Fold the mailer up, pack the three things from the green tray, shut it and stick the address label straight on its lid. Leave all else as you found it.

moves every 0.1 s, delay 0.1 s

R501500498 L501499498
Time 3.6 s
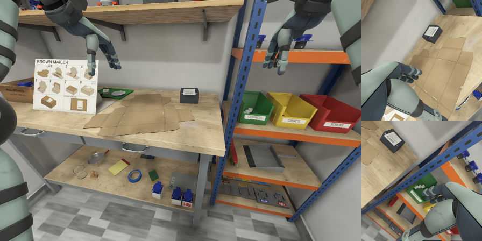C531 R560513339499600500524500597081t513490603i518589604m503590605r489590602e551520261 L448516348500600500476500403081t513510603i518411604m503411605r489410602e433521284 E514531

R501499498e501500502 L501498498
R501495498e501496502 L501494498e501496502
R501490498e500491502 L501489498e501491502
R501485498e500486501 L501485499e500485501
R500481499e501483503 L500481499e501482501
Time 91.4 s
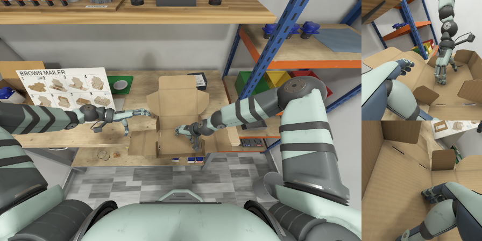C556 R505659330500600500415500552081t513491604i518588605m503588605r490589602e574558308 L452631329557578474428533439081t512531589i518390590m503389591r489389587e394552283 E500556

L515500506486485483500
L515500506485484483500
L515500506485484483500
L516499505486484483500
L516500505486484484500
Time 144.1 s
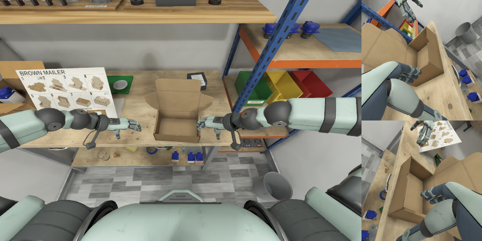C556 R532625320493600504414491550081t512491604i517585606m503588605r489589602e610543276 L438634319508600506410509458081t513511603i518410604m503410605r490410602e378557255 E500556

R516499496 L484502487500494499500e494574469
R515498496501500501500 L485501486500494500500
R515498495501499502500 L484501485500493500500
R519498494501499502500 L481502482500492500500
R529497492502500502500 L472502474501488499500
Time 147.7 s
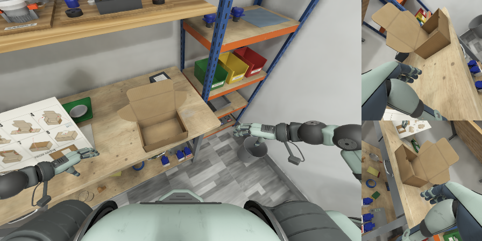C556 R568623311479597511414476545081t512491604i517585606m503588605r489589602e627588238 L403638287510598514444517419081t513511603i518410604m503410605r490410602e391600198 E500556

B502531439
B502527446
B501522456
B500517467
B500511478
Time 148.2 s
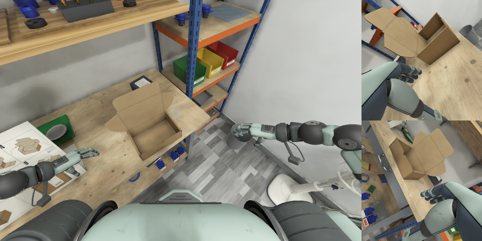C556 R568623311479597511414476545081t512491604i517585606m503588605r489589602e628588239 L403638286510598514444517419081t513511603i518410604m503410605r490410602e393600197 E500556

B500505490
hold
hold
hold
hold
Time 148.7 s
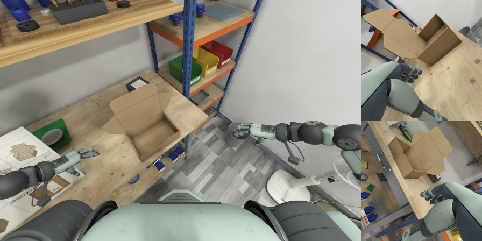C556 R568623311479597511414476545081t512491604i517585606m503588605r489589602e627588238 L403638286510599514444517419081t513511603i518410604m503410605r490410602e390600198 E500556

hold
E506500
E526498
E558494
E590490
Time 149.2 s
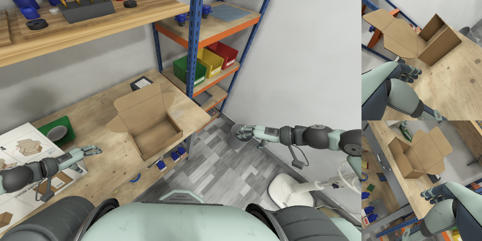C556 R571623309479597512415476548081t512491604i517585606m503588605r489589602e627588234 L405638290510598514442517421081t513511603i518410604m503410605r490410602e390600202 E502556

E612488
E616487
E603489
E573492
hold
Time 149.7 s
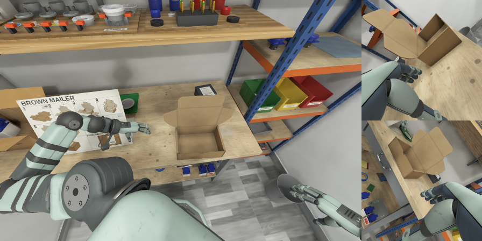C553 R601624256489597521457476587081t512491604i517585606m503588605r489589602e605589162 L453639333516598506407517467081t513511603i518410604m503410605r490410602e391601269 E536552

hold
hold
hold
hold
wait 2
L503499506500496501500
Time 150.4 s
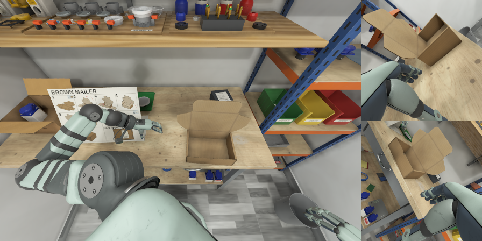C552 R603624246491597522465476591081t512491604i517585606m503588605r489589602e598589152 L462639337517598504404517476081t513511603i518410604m503410605r490410602e395601279 E541552

L508499515499491502500
L514500527498484503500
L518500538497478504500
L519500542497476505500
L518500542498475505500
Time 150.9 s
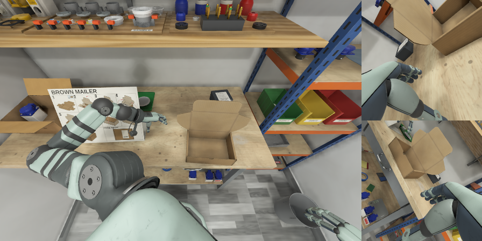C552 R603624246491597522465476591081t512491604i517585606m503588605r489589602e598589153 L469639351509599504414510450081t513511603i518410604m503410605r490410602e396599290 E541552

L513501540499474505500
L509502538500475506500
L507502538500475506500
L505503538500475506500
L502505539501476508500
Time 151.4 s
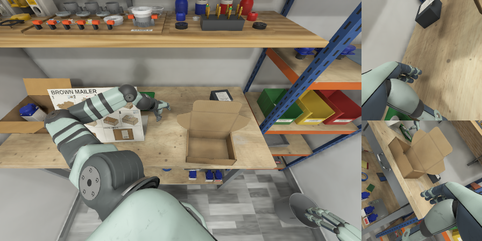C552 R603624246491597522465476591081t512491604i517585606m503588605r489589602e598589152 L474641374495600504447501415081t513511603i518410604m503410605r490410602e404585314 E541552

L499507541502478510500
L494509543503481513500
L490511544503482515500
L489511544503483515500
L490511541503484514500
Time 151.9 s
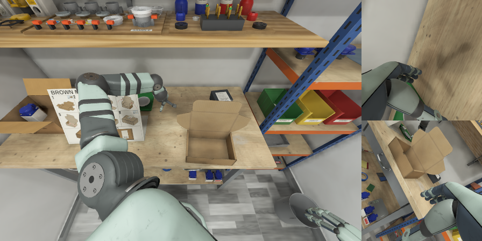C552 R602624246491597522465476591081t512491604i517585606m503588605r489589602e598590152 L470646398470595502484497401081t513511603i518410604m503410605r490410602e429566335 E541552

L492508531503488511500
L495505519502492508500
L496502508
hold
hold
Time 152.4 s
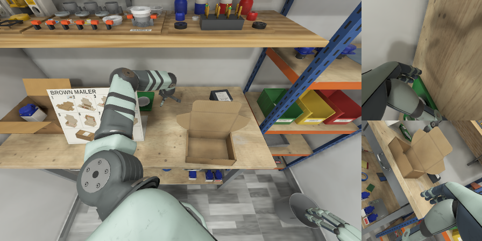C552 R602624246491597522465476591081t512491604i517585606m503588605r489589602e597590152 L466649410456590500500500400081t513511603i518410604m503410605r490410602e451566343 E541552

hold
hold
hold
L500500499
hold
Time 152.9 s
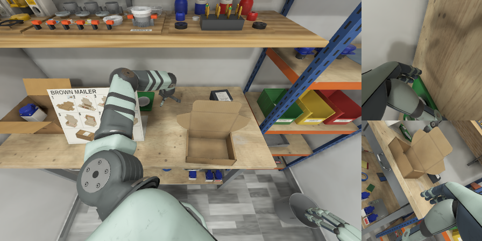C552 R602624246491597522465476591081t512491604i517585606m503588605r489589602e598590152 L466649410456590500500500400081t513511603i518410604m503410605r490410602e451566343 E541552

hold
L495500502501500501500
L490500506501499501500
L483501512501499502500
L477502517501499503500
L474502519502499504500
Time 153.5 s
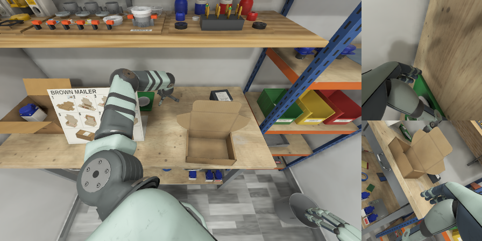C552 R602624246491597522465476591081t512491604i517585606m503588605r489589602e598590152 L462649413454589500501501400081t513511603i518410604m503410605r490410602e452567343 E541552

L474502519502499503500
L475504517502499503500
L478506514502499503500
L482509508501499503500
L486512503
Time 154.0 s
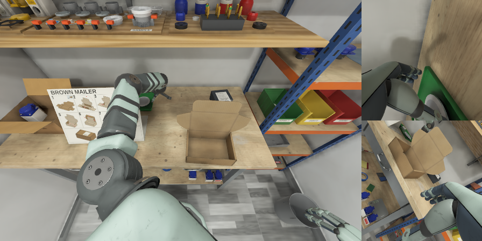C552 R602624246491597522465476591081t512491604i517585606m503588605r489589602e598590152 L449652423449586501503504400081t513511603i518410604m503410605r490410602e454572344 E541552

L491513500501500501500
L494512499
L497511499
L500509499
L500506499
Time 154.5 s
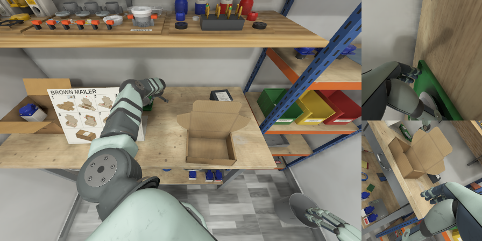C552 R602624246491597522465476591081t512491604i517585606m503588605r489589602e598590152 L444659424447585502503504400081t513511603i518410604m503410605r490410602e455578344 E541552

L500504499
hold
hold
hold
L500501498t502499500
L502501498
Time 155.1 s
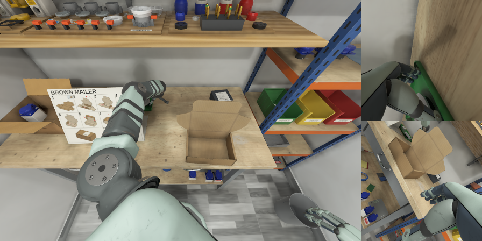C552 R602624246491597522465476591081t512491604i517585606m503588605r489589602e598590152 L444661424447585502503504400081t511511603i518410604m503410605r490410602e456580344 E541552

L506501499500500499500
L510501499500500497500t504500500
L516501499500500496500t505500501
L520500499500500495500t506500501
L524500499500500493500t506499501
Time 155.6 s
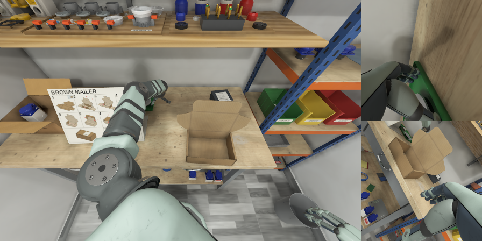C552 R602624246491597522465476591081t512491604i517585606m503588605r489589602e598590152 L449661424450586501504504400081t510511602i517410604m503410605r490410602e459580344 E541552

L526500499501501492500t506499500i501501500
L528500499501501491500
L529500499500500490500t507498500
L531500499500500490500t505498501i500499500
L531500499500500490500t502493503i500502501m500502501
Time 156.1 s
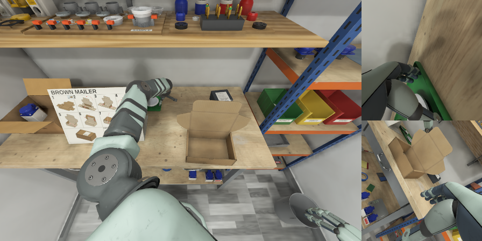C552 R602624246491597522465476591081t512491604i517585606m503588605r489589602e598590152 L463661424463593501504503400081t512511602i518411604m503410605r490410602e461579345 E541552

L531500499501500490500t501486504i500506502m500504501
L530500499501500490500t501481504i500509503m500505501e505505500
L530500498500500490500t502486503i500507502
L529501499500500490500t503495501i500502500m500501500
L531502499501500490500t504502500i500498499m500498500
